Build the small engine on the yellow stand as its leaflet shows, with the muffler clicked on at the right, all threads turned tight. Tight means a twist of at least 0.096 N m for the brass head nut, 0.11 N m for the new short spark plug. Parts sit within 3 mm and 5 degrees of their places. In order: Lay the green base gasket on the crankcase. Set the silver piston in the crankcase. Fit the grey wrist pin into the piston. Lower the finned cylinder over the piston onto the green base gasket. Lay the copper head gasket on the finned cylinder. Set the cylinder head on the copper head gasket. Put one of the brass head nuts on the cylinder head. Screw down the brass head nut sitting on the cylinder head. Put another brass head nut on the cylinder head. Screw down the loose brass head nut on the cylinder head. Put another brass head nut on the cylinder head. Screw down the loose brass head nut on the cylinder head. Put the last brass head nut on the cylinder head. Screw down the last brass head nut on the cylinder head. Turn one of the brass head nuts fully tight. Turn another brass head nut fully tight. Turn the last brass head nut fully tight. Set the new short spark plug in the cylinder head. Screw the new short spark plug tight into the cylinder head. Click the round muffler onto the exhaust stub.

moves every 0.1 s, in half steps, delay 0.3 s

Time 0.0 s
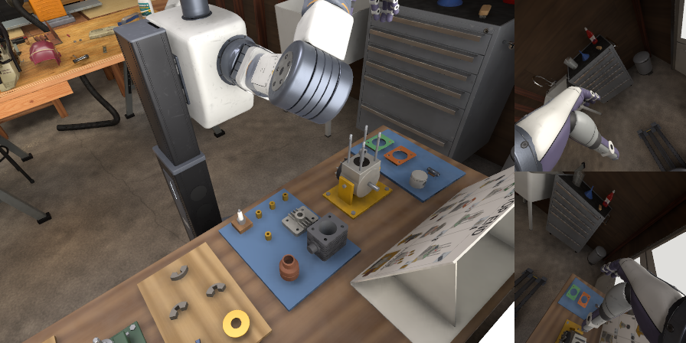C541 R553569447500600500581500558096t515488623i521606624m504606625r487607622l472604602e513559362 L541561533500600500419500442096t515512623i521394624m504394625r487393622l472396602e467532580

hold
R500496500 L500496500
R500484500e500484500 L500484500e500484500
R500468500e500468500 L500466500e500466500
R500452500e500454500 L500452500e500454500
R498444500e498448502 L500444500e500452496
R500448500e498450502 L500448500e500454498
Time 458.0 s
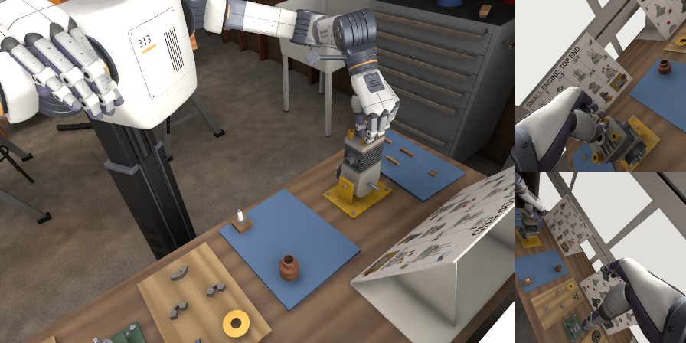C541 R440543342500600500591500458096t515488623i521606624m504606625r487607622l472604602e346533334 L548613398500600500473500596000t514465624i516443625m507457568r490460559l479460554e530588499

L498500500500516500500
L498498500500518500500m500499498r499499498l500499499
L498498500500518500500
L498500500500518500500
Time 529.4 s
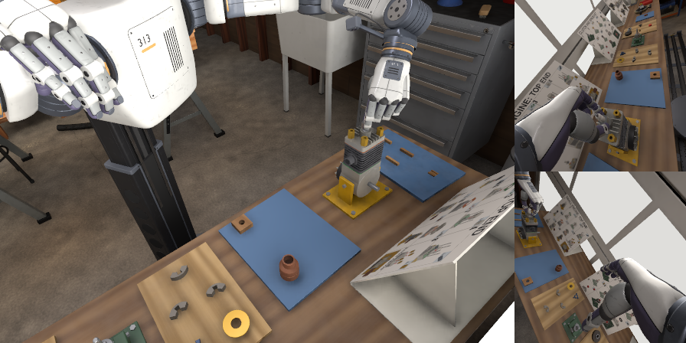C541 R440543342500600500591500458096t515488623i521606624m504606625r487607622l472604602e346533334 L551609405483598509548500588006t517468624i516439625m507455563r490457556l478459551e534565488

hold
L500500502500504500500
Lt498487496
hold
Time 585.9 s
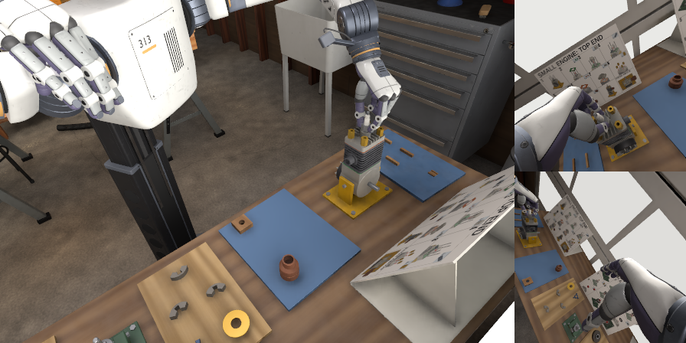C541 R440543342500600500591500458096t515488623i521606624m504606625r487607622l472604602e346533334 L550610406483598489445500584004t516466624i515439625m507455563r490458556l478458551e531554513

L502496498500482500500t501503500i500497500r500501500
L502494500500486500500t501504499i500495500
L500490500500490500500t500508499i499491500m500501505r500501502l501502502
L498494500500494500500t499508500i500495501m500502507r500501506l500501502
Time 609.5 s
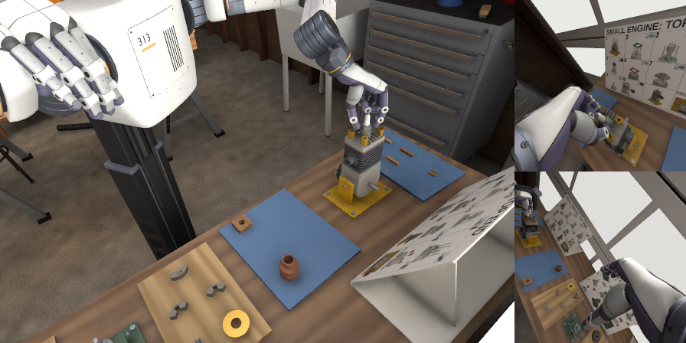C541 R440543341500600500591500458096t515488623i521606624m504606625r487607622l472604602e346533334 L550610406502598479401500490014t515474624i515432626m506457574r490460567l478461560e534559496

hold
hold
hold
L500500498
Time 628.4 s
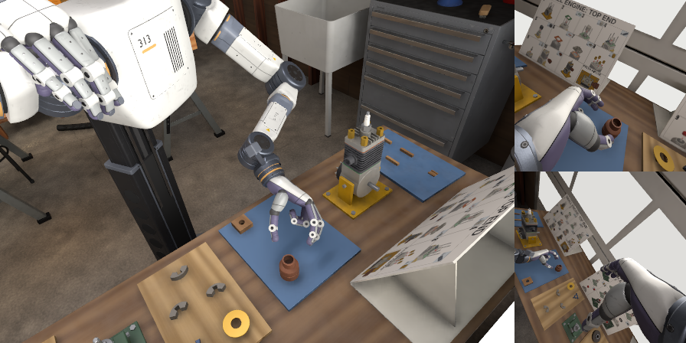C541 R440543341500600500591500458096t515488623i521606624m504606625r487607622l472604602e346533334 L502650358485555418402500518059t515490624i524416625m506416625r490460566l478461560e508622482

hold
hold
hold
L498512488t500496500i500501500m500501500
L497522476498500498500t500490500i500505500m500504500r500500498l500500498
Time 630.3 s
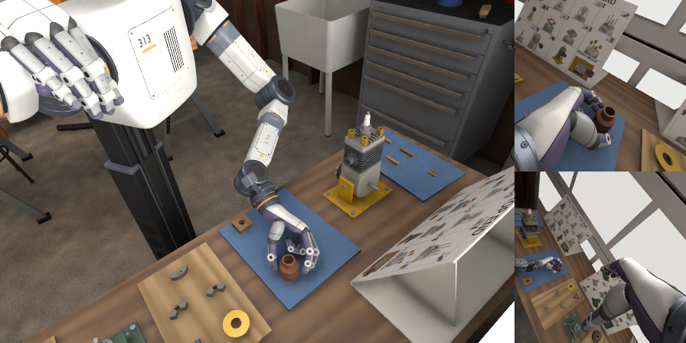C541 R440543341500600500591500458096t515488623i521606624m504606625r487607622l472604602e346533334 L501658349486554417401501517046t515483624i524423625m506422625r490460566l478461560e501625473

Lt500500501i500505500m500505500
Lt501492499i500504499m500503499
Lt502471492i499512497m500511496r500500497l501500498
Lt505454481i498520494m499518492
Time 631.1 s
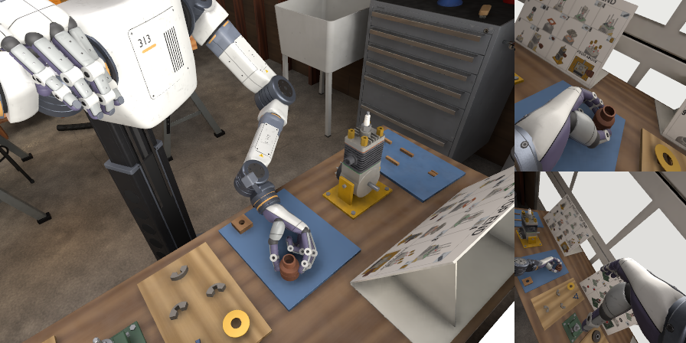C541 R440543341500600500591500458096t515488623i521606624m504606625r487607622l472604602e346533334 L501658349486554417401501517034t515478624i524429625m506428625r490460564l479461558e501625473

Lr500500497l500500498
L500498500m500524490l500500498
L500478500r500499498l500499498
L500454500
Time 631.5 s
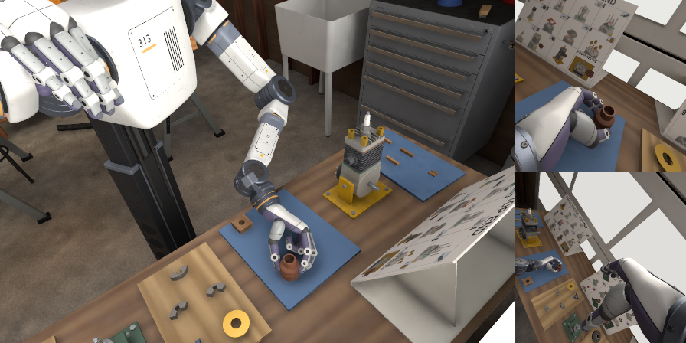C541 R440543342500600500591500458096t515488623i521606624m504606625r487607622l472604602e346533334 L501658349486554417401501517034t515478624i525429625m505429625r490460560l479461554e501625473

L500442500e522480499
L500450500t506453477r499499499l500499499
L500470500
hold
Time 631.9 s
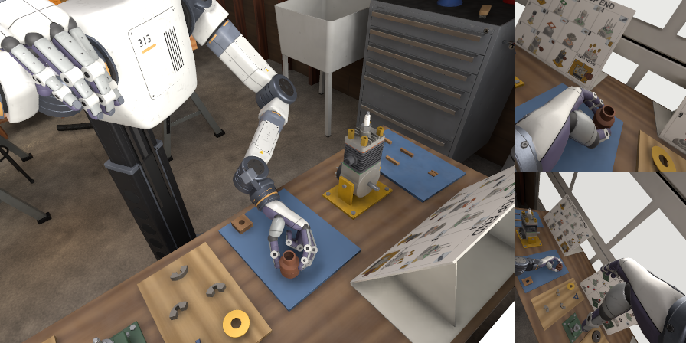C541 R440543341500600500591500458096t515488623i521606624m504606625r487607622l472604602e346533334 L501653349486554417401501517034t515478624i525429625m505429625r490459558l479460552e504623473

Lr500499499l500499499
hold
L502498502500500502500
L508494512498496514500
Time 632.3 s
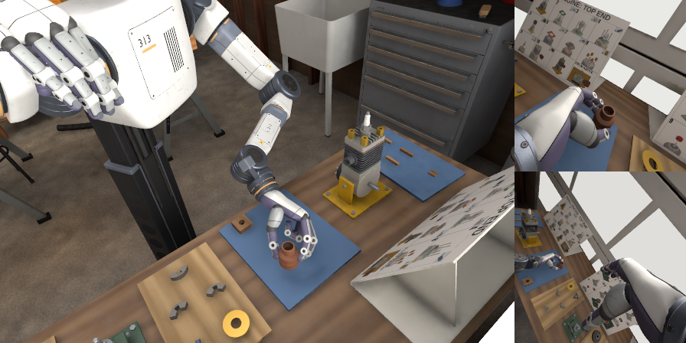C541 R440543341500600500591500458096t515488623i521606624m504606625r487607622l472604602e346533334 L501647349486554417401501517034t515478624i525429625m505429625r490458557l478458551e505622473

L515490524495488528500
L521488535495482542500
L525484541495480548500e507504536
L527482545495478550500e509500540
L527482545493478552500e507500540
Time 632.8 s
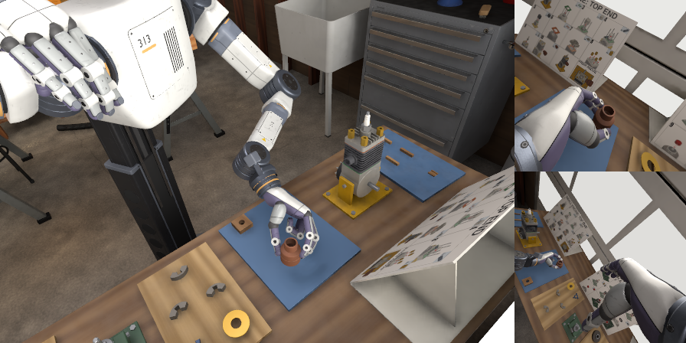C541 R440543341500600500591500458096t515488623i521606624m504606625r487607622l472604602e346533334 L503646352484550415401488512034t515478624i525429625m505429625r490458556l478458551e505623477

L527482545493478552500
L527484545493478552500
L525482543495478552500
L525484543495480552500e481520532
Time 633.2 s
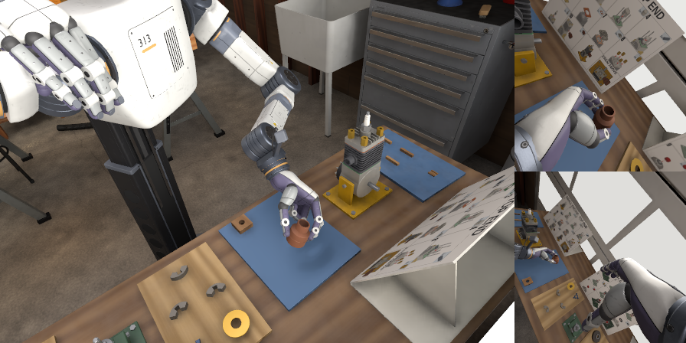C541 R440543341500600500591500458096t515488623i521606624m504606625r487607622l472604602e346533334 L509641363481538410414449497034t515478624i525429625m505429625r490458556l478458551e506624486

L525482543495480550500
L525484545493478550500
L525482543493478550500e475518525
L525482543493478552500i496527491r500499499e469522519
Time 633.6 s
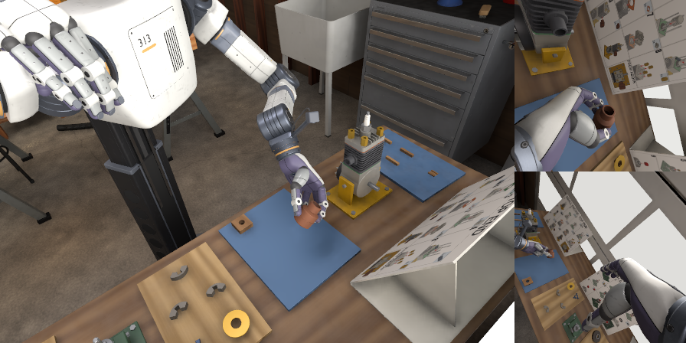C541 R440543341500600500591500458096t515488623i521606624m504606625r487607622l472604602e346534334 L514638371483527405440421488034t515477624i525429625m505428625r490458556l478458551e503627493

L525482543495478552500
L527482545495478550500e478516515
L531484547493480550500e472520511
L535484547493480546500e478514513
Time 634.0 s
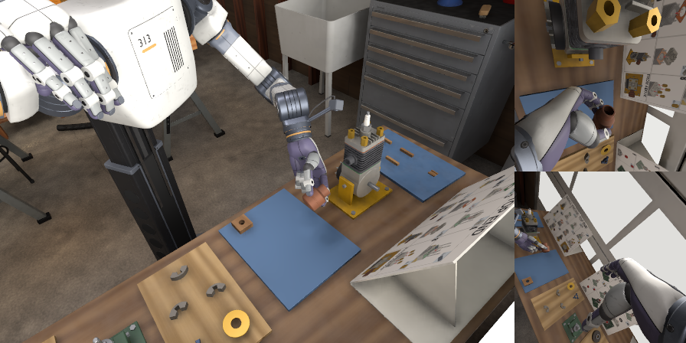C541 R440543341500600500591500458096t515488623i521606624m504606625r487607622l472604602e346533334 L520633380490518402474405485034t515477624i525429625m505428625r490457556l478458551e499630498

L539488543495486530500
L539494535498494514500
L527500521
hold
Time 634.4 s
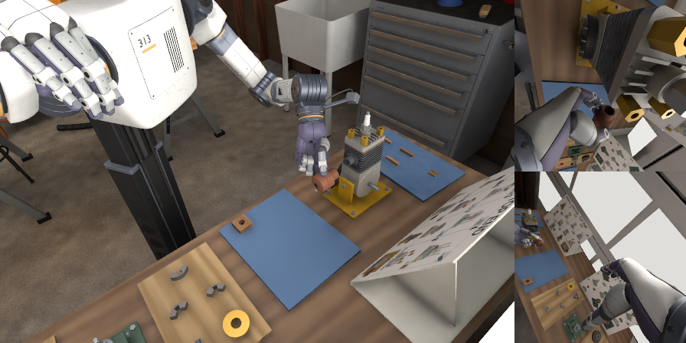C541 R440543341500600500591500458096t515488623i521606624m504606625r487607622l472604602e346533334 L526630389498512401504401488034t515477624i525429625m505428625r490457556l478458551e495632501

hold
hold
hold
hold
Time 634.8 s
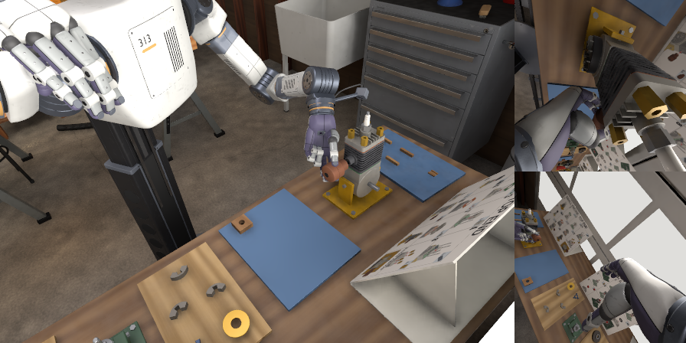C541 R440543342500600500591500458096t515488623i521606624m504606625r487607622l472604602e346533334 L530630393499511401508401489034t515477624i525429625m505428625r490457556l478458551e496632503

L506500506502500500500
L514500512
L516500512
L514500510
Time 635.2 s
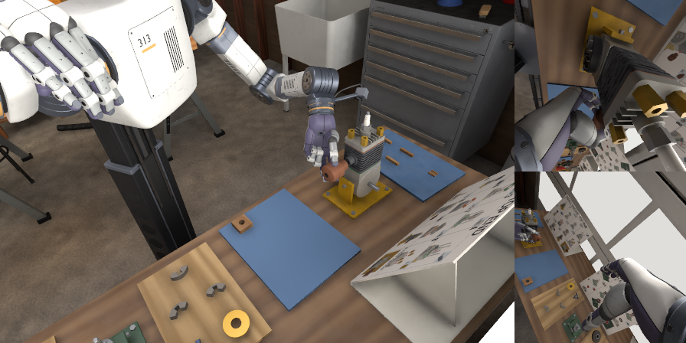C541 R440543341500600500591500458096t515488623i521606624m504606625r487607622l472604602e346533334 L531630393499512401508401488034t515477624i525429625m505428625r490457556l478458551e496632503

L512500508
L512500508
L508500506i496528490
hold
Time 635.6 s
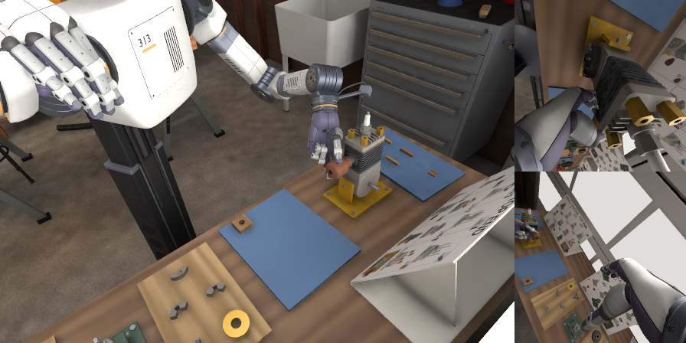C541 R440543341500600500591500458096t515488623i521606624m504606625r487607622l472604602e346533334 L534630395499512401508401488034t515477624i525429625m505428625r490457556l478458551e497631504

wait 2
Rt505503501i500503499
Rt534524502i501513494m500508499r500503499
Rt557554489i503522488m500522494r499512496l498504497
Rt551579468i505531477m500535486r497524488l494507495
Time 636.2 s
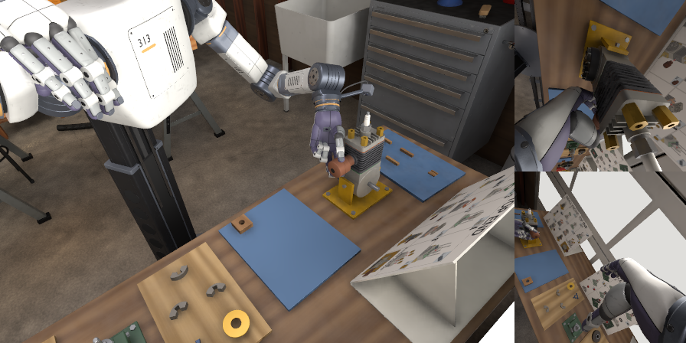C541 R440543341500600500591500458096t515488623i521606624m504606625r487607622l472604602e346533334 L534630396499512401508401488034t515477624i525429625m505428625r490457556l478458551e497631505

Rt513586454i504525480m500531484r496527484l491513489
Rt485564462m501520487l491515486
Rt479535478i501506494m501511490r498510492l494511489
Rt489511494i499498502m500505495r499504496l497505494
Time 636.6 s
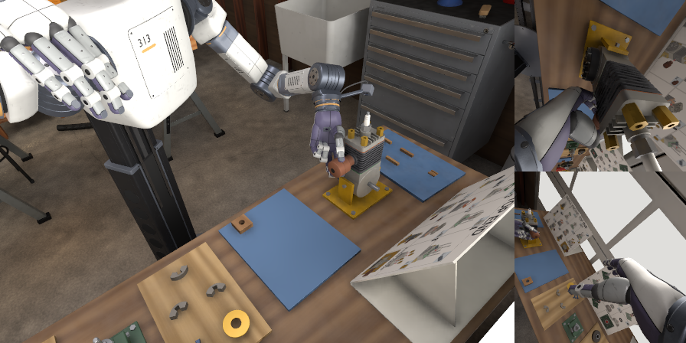C541 R440543341500600500591500458055t579569596i525636605m504641613r485630610l467610599e346533334 L534630396499512401508401488034t515477624i525429625m505428625r490457556l478458551e497631505

Rt496494506i494477518m499481513r500493505l498502498
Rt494479513i491444528m499432520r502455518l501481511
Rt484465512i493422520m501401488r505414499l509441508
Rt472457502i498433505m502421458r506416461l515425480
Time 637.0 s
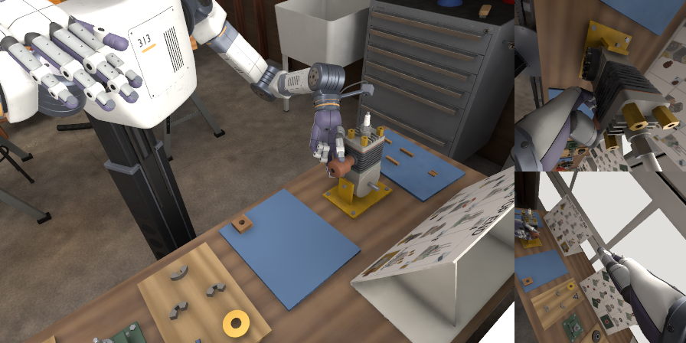C541 R440543341500600500591500458028t559602575i525639603m504651605r483640603l462618591e346533334 L534630396499512401508401488034t515477624i525429625m505428625r490457556l478458551e497631505

Rt472463494i500462497m502464457r505452447l512448457
Rt480478494l509482466
Rt491490498i500496499m501498493
Rt496498498i501495499m500500495r500500497l501500494
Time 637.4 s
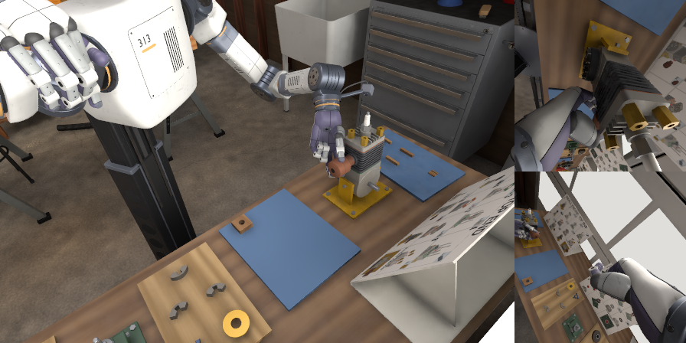C541 R440543341500600500591500458000t532556585i517552626m505545584r489541579l475540577e346533334 L534630396499512401508401488034t515477624i525429625m505428625r490457556l478458551e497631505

Rt498498499i500498500
R506502502502498498500i500499500e498500502
R514504504506496496500t499499499e500502498
R522508507510494492500e504508492
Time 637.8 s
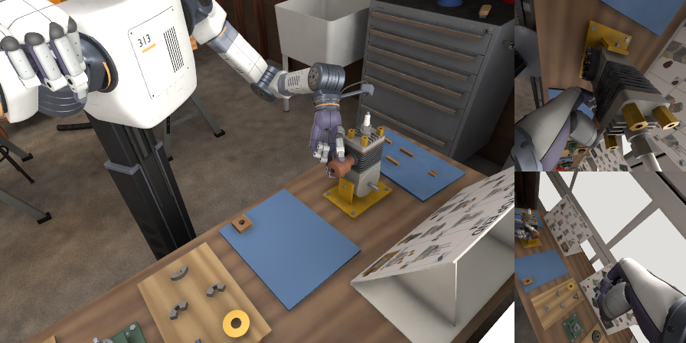C541 R440543341500600500591500458000t523546582i517548625m506543576r490540567l478539561e346533334 L534630396499512401508401488034t515477624i525429625m505428625r490457556l478458551e497631505

R530512509514490488500e508516486
R540514513518486484500e510520482
R548514517524484483500e515522478
R555514521529484479500e517528474
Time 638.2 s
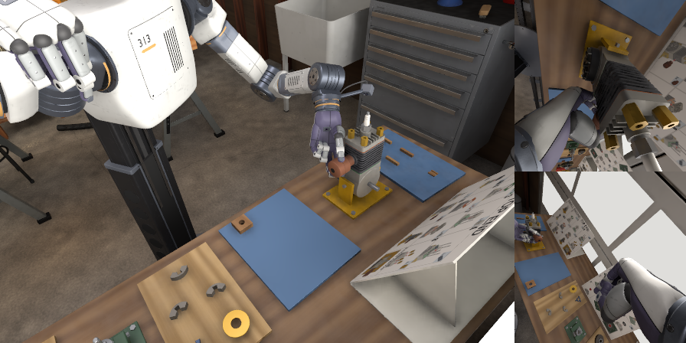C541 R444545343505600507593498462000t521545581i517548625m506544575r490540566l478539559e347535332 L534630396499512401508401488034t515477624i525429625m505428625r490457556l478458551e497631505

R559512526533484475500e521534473
R565510532537484473500e523538469
R569506534541484471500e531538467
R573502536545484469500e531540467
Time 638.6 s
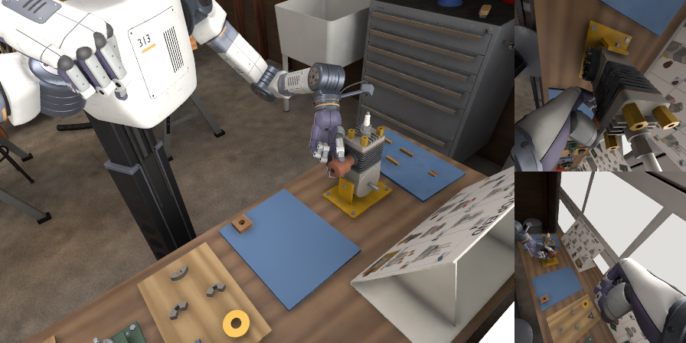C541 R454547347515596524595492471000t521545581i517548625m506544575r490540566l478539559e350540327 L534630396499512401508401488034t515477624i525429625m505428625r490457556l478458551e497631505

R575498536549486467500e533544467
R575494536553490467500e543544467
R577492534555494467500e545544467 Lt507453477i496529489
R577492530557498469500e551544469
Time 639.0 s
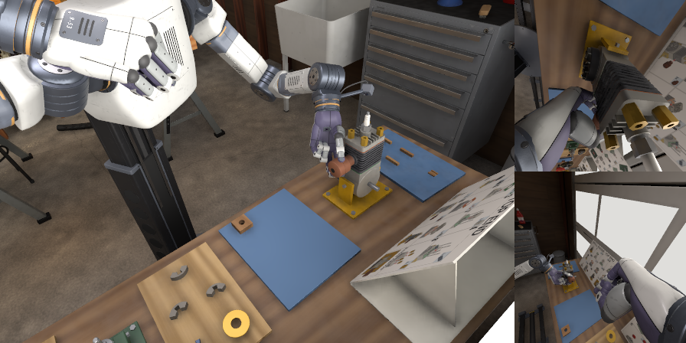C541 R470547357530576557595478478000t521545581i517548625m506544575r490540566l478539559e357549320 L534630396499512401508401488034t515477624i525429625m505428625r490457556l478458551e497631505

R575494524559502472500
R576498518559506476500
R578506512561510480500e565542476 Le500498500
R576516508558514486500e567536478
